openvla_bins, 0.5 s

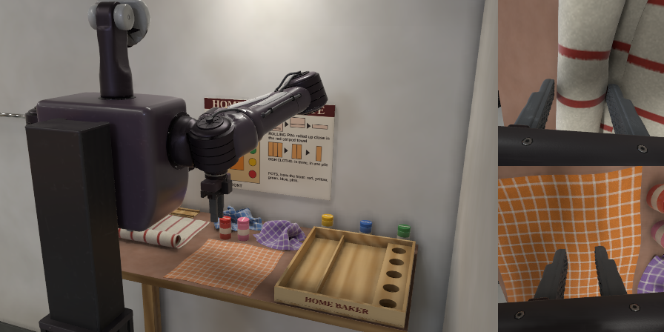R -94 148 1424, 1 96 28, 37 -26 89, 28. L -371 207 1574, -19 95 -23, 31 28 91, 54. Base. Camera 672, 0 -96 -28

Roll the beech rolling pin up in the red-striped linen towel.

128 128 128 128 128 128 65 128 125 129 130 129 127 131 128 128 128
